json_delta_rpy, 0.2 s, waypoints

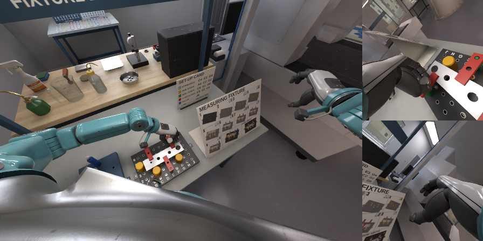R 502 -268 384, 56 0 -83, 83 0 56, 65, tips 15 6 125, 24 87 125, 7 87 126. L 366 146 95, -1 1 -100, -52 86 1, 20, tips 17 -29 124, 25 -63 125, 6 -64 125. Base. Head 14 53. Camera 97 19 660, 58 15 -80, 25 -97 0

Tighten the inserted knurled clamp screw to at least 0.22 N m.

{"right": {"position": {"x": -0.1, "y": -0.4, "z": 0.1}, "grip": 0.69, "thumb": {"thumb_x": 0.0, "thumb_y": 0.1, "thumb_z": 0.0}, "index": {"index_x": 0.0, "index_y": -0.2, "index_z": 0.0}, "middle": {"middle_x": 0.0, "middle_y": 0.2, "middle_z": 0.0}}, "left": {"position": {"x": 1.1, "y": -0.8, "z": 1.0}, "rotation": {"roll": -0.2, "pitch": -0.2, "yaw": -25.8}, "grip": 0.06, "thumb": {"thumb_x": 2.2, "thumb_y": -36.5, "thumb_z": -16.5}, "index": {"index_x": -3.6, "index_y": 16.6, "index_z": -6.3}, "middle": {"middle_x": -0.9, "middle_y": 17.2, "middle_z": -7.4}}, "base": {"forward": 0.0, "left": -0.2, "turn_left": 0.0}}
